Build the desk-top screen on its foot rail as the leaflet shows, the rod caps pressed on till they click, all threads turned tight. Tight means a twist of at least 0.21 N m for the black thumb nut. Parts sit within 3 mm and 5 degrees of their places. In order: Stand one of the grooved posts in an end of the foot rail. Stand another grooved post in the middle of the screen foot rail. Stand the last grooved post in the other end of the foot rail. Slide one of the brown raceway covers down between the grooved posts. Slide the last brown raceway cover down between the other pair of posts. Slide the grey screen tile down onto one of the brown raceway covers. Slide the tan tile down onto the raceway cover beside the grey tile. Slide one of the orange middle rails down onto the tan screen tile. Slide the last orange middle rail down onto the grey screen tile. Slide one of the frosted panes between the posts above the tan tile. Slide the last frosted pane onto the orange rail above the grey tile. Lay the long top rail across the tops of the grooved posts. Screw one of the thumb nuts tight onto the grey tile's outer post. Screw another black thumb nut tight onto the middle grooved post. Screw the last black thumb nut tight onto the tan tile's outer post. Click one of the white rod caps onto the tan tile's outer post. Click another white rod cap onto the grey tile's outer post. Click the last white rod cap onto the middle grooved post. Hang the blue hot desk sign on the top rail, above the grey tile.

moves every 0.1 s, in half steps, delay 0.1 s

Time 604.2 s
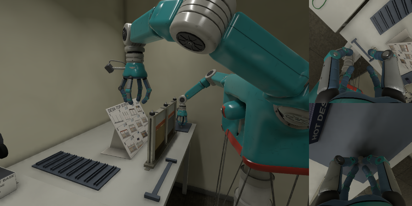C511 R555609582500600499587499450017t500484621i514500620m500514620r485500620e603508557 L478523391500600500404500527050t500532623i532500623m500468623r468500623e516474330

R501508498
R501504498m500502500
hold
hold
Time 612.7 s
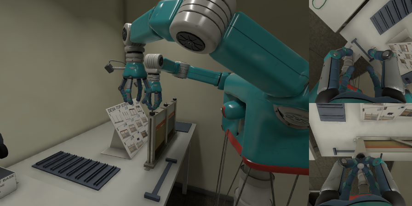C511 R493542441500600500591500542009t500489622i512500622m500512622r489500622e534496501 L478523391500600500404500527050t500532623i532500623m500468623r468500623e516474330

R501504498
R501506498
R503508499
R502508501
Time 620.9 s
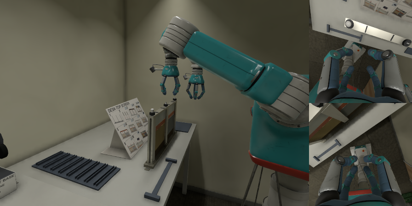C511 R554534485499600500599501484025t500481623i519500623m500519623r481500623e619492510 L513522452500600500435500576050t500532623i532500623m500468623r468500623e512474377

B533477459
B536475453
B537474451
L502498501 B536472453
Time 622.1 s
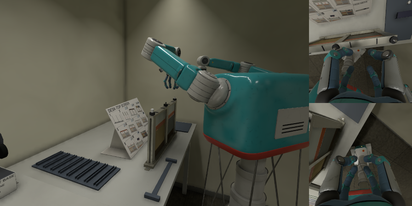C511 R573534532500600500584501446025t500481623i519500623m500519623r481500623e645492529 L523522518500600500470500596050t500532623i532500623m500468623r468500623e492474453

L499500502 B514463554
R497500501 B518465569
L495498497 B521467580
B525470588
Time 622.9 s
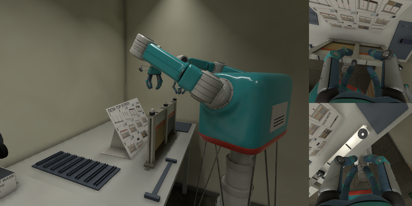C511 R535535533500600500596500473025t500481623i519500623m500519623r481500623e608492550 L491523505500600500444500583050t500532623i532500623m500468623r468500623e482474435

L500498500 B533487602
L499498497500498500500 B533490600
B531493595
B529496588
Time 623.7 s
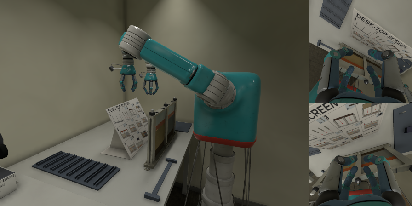C511 R487535516500600500599500514025t500481623i519500623m500519623r481500623e546492561 L458523473500600500415500552050t500532623i532500623m500468623r468500623e478474404

B506507508
R506496501 L505496503
hold
hold
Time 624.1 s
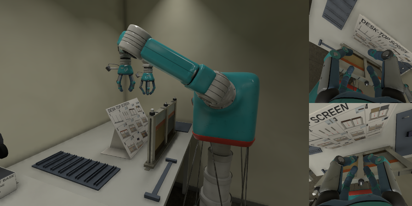C511 R484534515500600500598500518025t500481623i519500623m500519623r481500623e538492561 L456522470500600500413500550050t500532623i532500623m500468623r468500623e478474401

hold
hold
hold
hold
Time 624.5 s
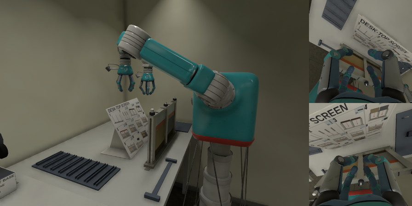C511 R484535515500600500599500517025t500481623i519500623m500519623r481500623e538492561 L456523471500600500414500551050t500532623i532500623m500468623r468500623e477474402

hold
hold
R508508518t500497499i503500500m500503500r497500500 B500500500
R516520540500498500500
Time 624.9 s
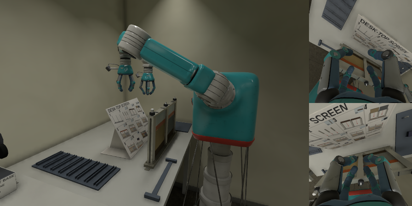C511 R484535515500600500599500517025t500481623i519500623m500519623r481500623e538492561 L456523471500600500414500551050t500532623i532500623m500468623r468500623e477474402

R522532562500496500500t500497500r497500500
R528540575500496500500
R531544581500496500500
R531546586500494500500
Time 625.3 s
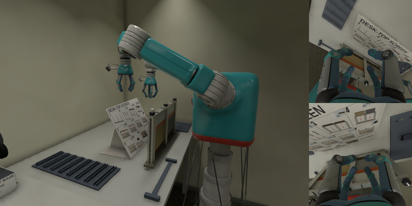C511 R489543530500600500598500520031t500477623i522500623m500522623r478500623e545496572 L456523471500600500414500551050t500532623i532500623m500468623r468500623e477474402

R530548587
R529548585500496500500
R532546584500494500500
R531546586
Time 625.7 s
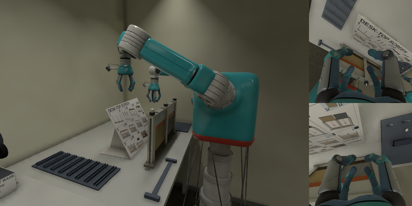C511 R496556551500600499597501524031t500477623i522500623m500522623r478500623e560504587 L456523471500600500414500551050t500532623i532500623m500468623r468500623e477474402

R531546586500496500500
R529546585500494500500
R529546585
R531546586502496501500
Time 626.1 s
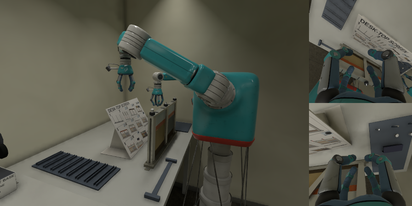C511 R502565568500600499596500527031t500477623i522500623m500522623r478500623e568507592 L456523471500600500414500551050t500532623i532500623m500468623r468500623e477474402

R531546586502494501500
R529546585
R529546585500496500500
R531546586500494500500
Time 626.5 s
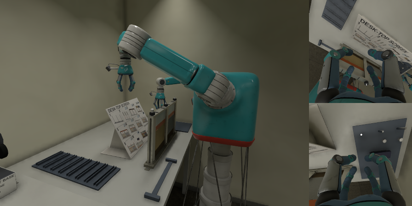C511 R508576587499600500595501530031t500477623i522500623m500522623r478500623e578512596 L456523471500600500414500551050t500532623i532500623m500468623r468500623e477474402

R532546584
R532546584500496500500
R529546585500494500500
R529546585e506516501
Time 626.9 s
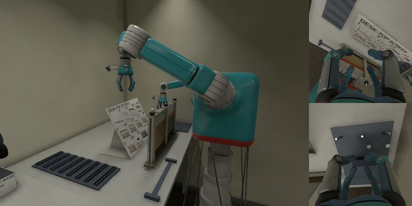C511 R515587606500600499594500534031t500477623i522500623m500522623r478500623e585516598 L456523471500600500414500551050t500532623i532500623m500468623r468500623e477474402

R529544577502496501500
R525536568502496501500
R520530553500496500500
R514522543
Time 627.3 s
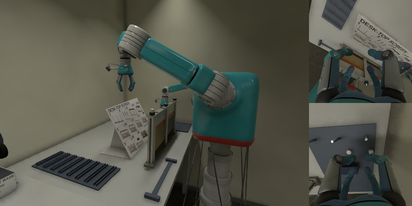C511 R521597622500600499593500537031t500477623i522500623m500522623r478500623e585520598 L456523471500600500414500551050t500532623i532500623m500468623r468500623e477474402

R512516530
R508510521
R506502510
hold
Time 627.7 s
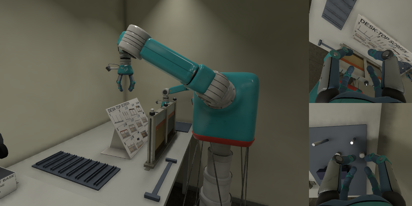C511 R522600629500600499593501537031t500477623i522500623m500522623r478500623e584524598 L456523471500600500414500551050t500532623i532500623m500468623r468500623e477474402

hold
hold
hold
R500496500500498500500
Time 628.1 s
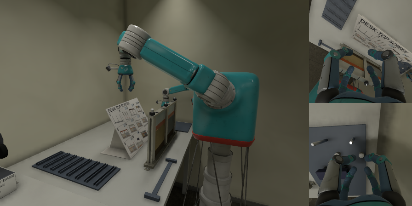C511 R523600629500600499593500537031t500477623i522500623m500522623r478500623e584524598 L456523471500600500414500551050t500532623i532500623m500468623r468500623e477474402

hold
hold
hold
hold
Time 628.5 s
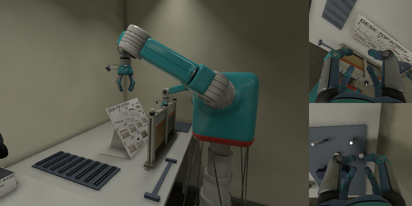C511 R522600629500600499592500538031t500477623i522500623m500522623r478500623e584524598 L456523471500600500414500551050t500532623i532500623m500468623r468500623e477474402

hold
hold
R502514501
R502528501503500499500
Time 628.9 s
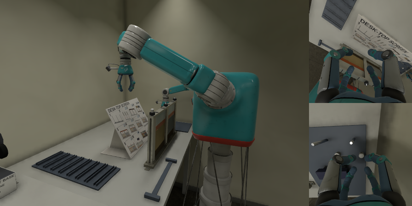C511 R522601629500600499592501538031t500477623i522500623m500522623r478500623e584524598 L456523471500600500414500551050t500532623i532500623m500468623r468500623e477474402

R502534501
R502530501
R502524501
R501518498
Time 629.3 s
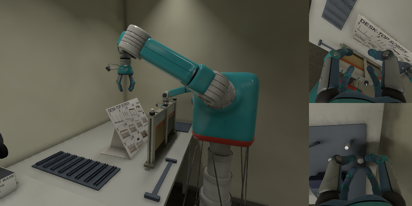C511 R523608629500600500592500538031t500477623i522500623m500522623r478500623e582528596 L456523471500600500414500551050t500532623i532500623m500468623r468500623e477474402

R503512499
R503508499
R500504500
hold
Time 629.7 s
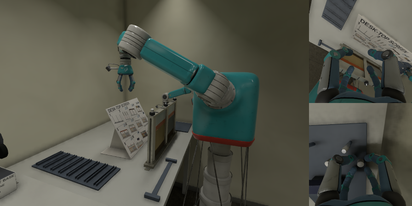C511 R523611629500600500592500538031t500477623i522500623m500522623r478500623e581530596 L456523471500600500414500551050t500532623i532500623m500468623r468500623e477474402

hold
hold
Rt500504500i496500500m500497500r504500500
Rt500510500i495500500m500490500r505500500
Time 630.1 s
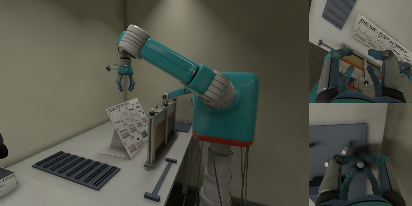C511 R523611629500600500592500538031t500477623i522500623m500522623r478500623e581530596 L456523471500600500414500551050t500532623i532500623m500468623r468500623e477474402

Rt500505500r505500500
Rt500506500i495500500m500495500r505500500
Ri495500500m500496500r505500500
Rt500502500i497500500m500499500r503500500
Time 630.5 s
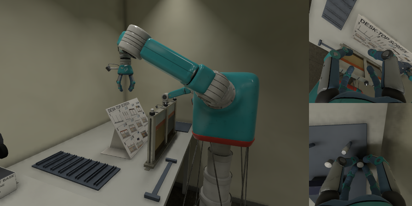C511 R522611629500600501592500538015t500485623i516500623m500514623r483500623e581530596 L456523471500600500414500551050t500532623i532500623m500468623r468500623e477474402

Rt500506497i491500496m500490496r509500496
Rt500513492i483500489m500480488r518500489
Rt500516490i479500486m500476485r522500486
Rt500514492i482500489m500479487r519500489
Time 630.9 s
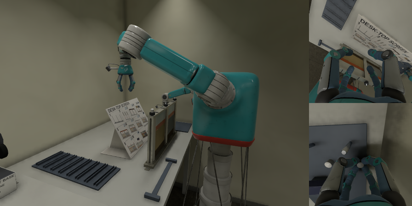C511 R522611629500600501592500538010t500488622i512500621m500512622r488500622e581530596 L456523471500600500414500551050t500532623i532500623m500468623r468500623e477474402

Rt500515491i481500488m500477485r521500487
Rt500516490i479500487m500476484r522500486
hold
R503494499
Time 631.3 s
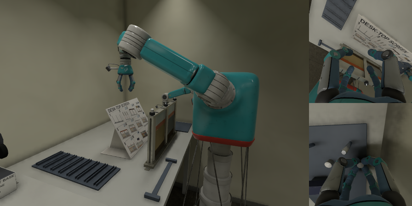C511 R522611629500600501592500538010t500488622i512500621m500511622r488500622e581530596 L456523471500600500414500551050t500532623i532500623m500468623r468500623e477474402

R503482499
R501466498
R502448497
R503438490
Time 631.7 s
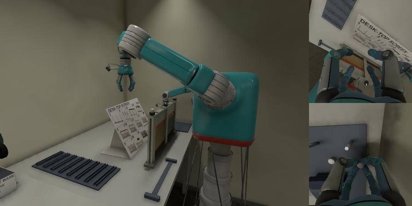C511 R523607629500600501592500538010t500488622i512500621m500511622r488500622e582528596 L456523471500600500414500551050t500532623i532500623m500468623r468500623e477474402

R508432463
R511428434
R515426420
R514428418
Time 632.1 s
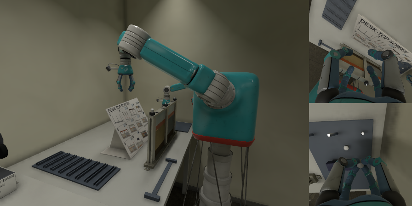C511 R524592619500600501592500538010t500488622i512500621m500511622r488500622e589518599 L456523471500600500414500551050t500532623i532500623m500468623r468500623e477474402

R515428420498498499500
R513428419
R514428418
R513428419
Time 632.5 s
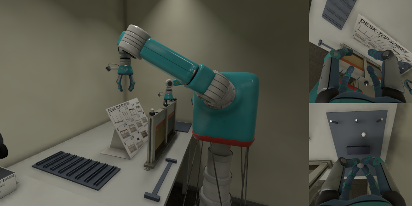C511 R527575599500600501592500539010t500488622i511500621m500511622r488500622e598507600 L456523471500600500414500551050t500532623i532500623m500468623r468500623e477474402

R515428420500498500500
R515428420
R513428419
R513428419498498499500
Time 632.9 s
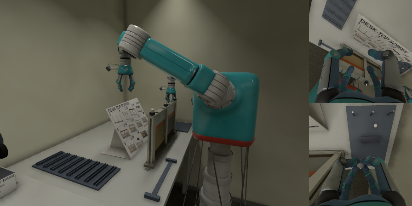C511 R529561584500600501592500540010t500488622i511500621m500511622r488500622e600502600 L456523471500600500414500551050t500532623i532500623m500468623r468500623e477474402

R515428420e490468494
R515430420i480499487m500475483r521499486
R514434418
R514438418
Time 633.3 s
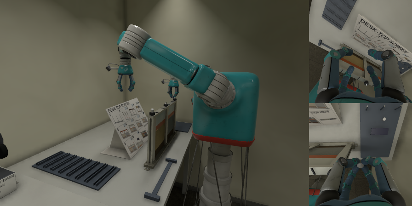C511 R532544564500600501591500541010t500488622i512500621m500511622r488500622e596495598 L456523471500600500414500551050t500532623i532500623m500468623r468500623e477474402

R511450430498498499500
R509466445
R508476458
R507480469
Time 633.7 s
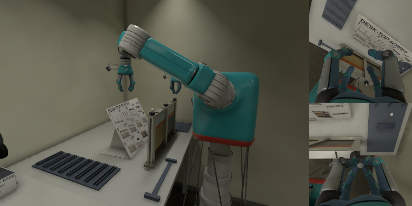C511 R534536552500600500591500542010t500488622i512500621m500511622r488500622e591492597 L456523471500600500414500551050t500532623i532500623m500468623r468500623e477474402

R504484477
R503490483
R503494490
hold
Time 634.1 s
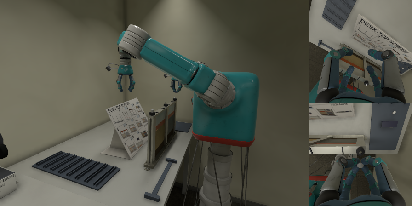C511 R535534547501600500591499541010t500488622i512500621m500511622r488500622e588490596 L456523471500600500414500551050t500532623i532500623m500468623r468500623e477474402

hold
hold
hold
hold
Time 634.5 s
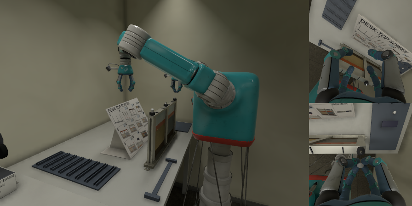C511 R535534547501600500591500542010t500488622i512500621m500511622r488500622e588490595 L456523471500600500414500551050t500532623i532500623m500468623r468500623e477474402

hold
R499506502i480499488m500475482r521499487
R496516502
R495520501
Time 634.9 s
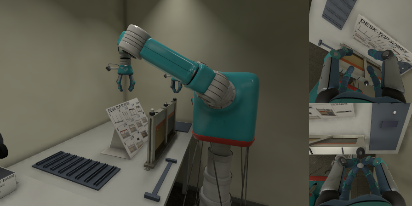C511 R535535548501600500591499541010t500488622i512500621m500511622r488500622e588491596 L456523471500600500414500550050t500532623i532500623m500468623r468500623e477474402

R495520501501498503500
R496518502
R499514502500500500500
R500508500
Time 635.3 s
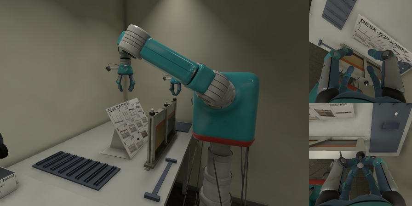C511 R533540548500600500591500542010t500488622i512500621m500511622r488500622e587493596 L456523471500600500414500550050t500532623i532500623m500468623r468500623e477474402

R498504499i481499488r521499487
R500500500i481499488r521499487
Ri481499488r521499487
Ri481499488r521499487
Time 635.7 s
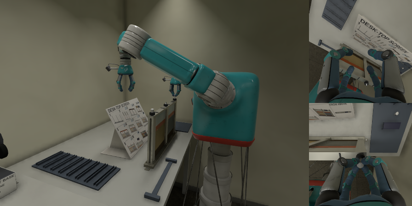C511 R533541548500600500591500542010t500488622i512500621m500511622r488500622e587494596 L456523471500600500414500550050t500532623i532500623m500468623r468500623e477474402

Ri481499488r521499487
R501498498i481499488r521499487
R501500498i481499488r521499487
R501504498i481499488r521499487
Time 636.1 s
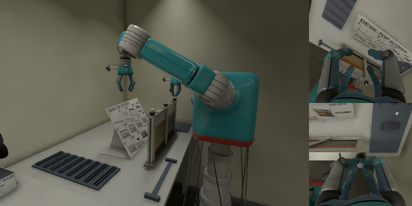C511 R533541548500600500591500542010t500488622i512500621m500511622r488500622e587494596 L456523471500600500414500550050t500532623i532500623m500468623r468500623e477474402

R503506499i481498488r521498487
R503508499i481498488r520498487
R502510501i481498488r521498487
R500508500i481498488r521498487
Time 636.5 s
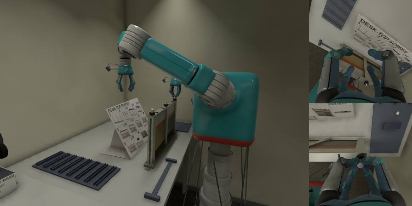C511 R533543548500600500591500542010t500488622i512500621m500511622r488500622e587495596 L456523471500600500414500550050t500532623i532500623m500468623r468500623e477474402

R501508498i480498488r521498487
R501510498i481498488r521498487
R501514498i480498488r521498487
R501516498t500516490i480498488m500475482r521498487
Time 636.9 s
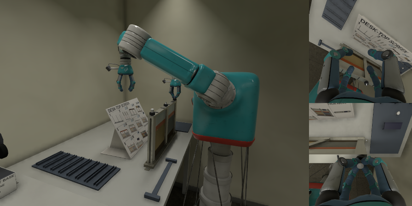C511 R533545548500600500591500542009t500489622i511500621m500511622r489500621e587495597 L456523471500600500414500550050t500532623i532500623m500468623r468500623e477474402

Rt500517490i479498487m500474481r521498486
R500496500i479498486m500473481r521498486
R500496500i477500484m500475483r523500484
Rt500517489
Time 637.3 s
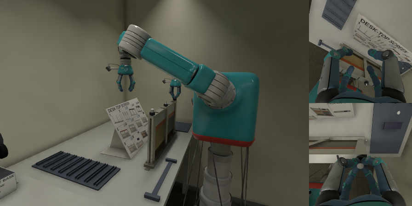C511 R533545548500600500591500542009t500489622i511500621m500511622r489500621e587496597 L456523471500600500414500550050t500532623i532500623m500468623r468500623e477474402

hold
hold
hold
R501496498
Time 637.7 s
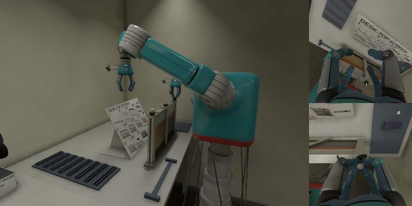C511 R533545548500600500591500542009t500489622i511500621m500511622r489500621e587496597 L456523471500600500414500550050t500532623i532500623m500468623r468500623e477474402

R501494498
hold
hold
Rt500513492i483500489m500480488r518500489
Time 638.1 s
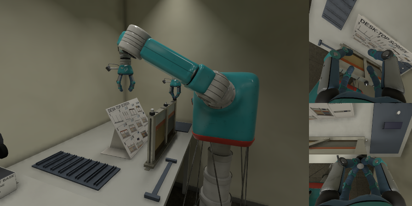C511 R533545548500600500591500542009t500489622i511500621m500511622r489500621e586496597 L456523471500600500414500550050t500532623i532500623m500468623r468500623e477474402

Rt500505498i494500497m500493497r506500497
Rt500499500i501500500m500501500r499500500
R500494500t500498500i502500500m500502500r498500500
Rt500497500i503500500m500503500r497500500
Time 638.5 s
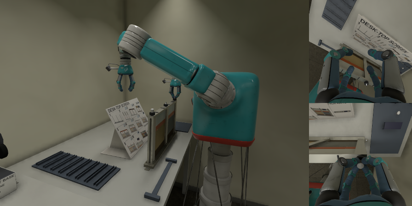C511 R533545548500600500591500542012t500487622i513500622m500513623r487500622e586495597 L456523471500600500414500550050t500532623i532500623m500468623r468500623e477474402

Rt500497499m500502499
hold
R503498499t500499500
hold
Rt500499500i501500500m500502500r499500500
Rt500498501i502500501m500503501r498500501
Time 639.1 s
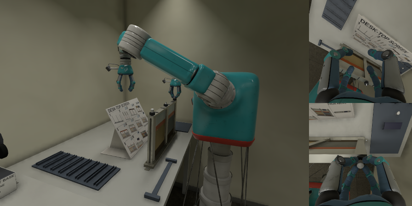C511 R533544548500600500591500542019t500484622i516500622m500516622r484500622e587495597 L456523471500600500414500550050t500532623i532500623m500468623r468500623e477474402

Ri503500501r497500501
Rt500498501m500502501
Rm500502501
hold
R503484499t500496500i504500500m500504500r496500500
R503462499
R496456519m500503500
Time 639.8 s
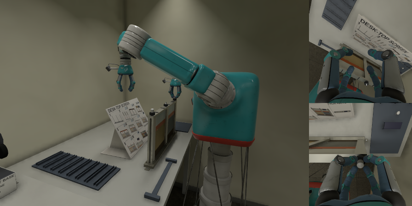C511 R533543548500600500591500542025t500481623i519500623m500519623r481500623e587495597 L456523471500600500414500550050t500532623i532500623m500468623r468500623e477474402

R488468551500496500500
R482496573500494500500
R479530578500494500500
R480556574500494500500
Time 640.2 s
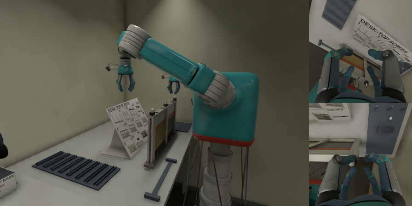C511 R530539560500600499590500545031t500478623i522500623m500522623r478500623e592495598 L456523471500600500414500550050t500532623i532500623m500468623r468500623e477474402

R483570569502494501500
R485576565502494501500
R484576563
R482576562500496500500
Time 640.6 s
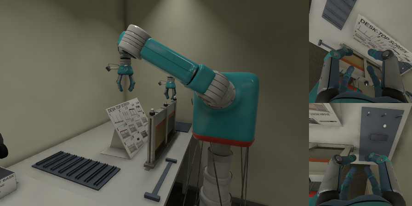C511 R526553574500600500588500548031t500478623i522500623m500522623r478500623e594501599 L456523471500600500414500550050t500532623i532500623m500468623r468500623e477474402

R484576563502494501500e496524502
R484576563502494501500e490524501
R484574563502494501500e487534502
R484576563
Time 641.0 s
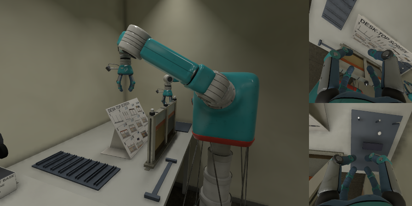C511 R522570588500600500586500551031t500478623i522500623m500522623r478500623e593507600 L456523471500600500414500550050t500532623i532500623m500468623r468500623e477474402

R483576564500496500500
R483570560499494502500
R485564554
R490554545502496501500
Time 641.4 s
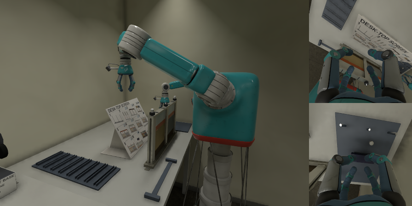C511 R518588602501600499584500555031t500478623i522500623m500522623r478500623e588516599 L456523471500600500414500550050t500532623i532500623m500468623r468500623e477474402

R493542535
R494530526502498501500
R496522519
R497514512
